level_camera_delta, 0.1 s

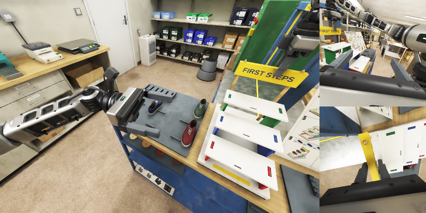R 445 202 403, 1 100 0, -51 0 -86, 30. L 7 210 195, 95 -3 -30, -30 0 -95, 110. Base. Camera 1338, 0 69 72, 100 0 0

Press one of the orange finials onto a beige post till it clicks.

R500479498500501500504 L500500500 B500500500
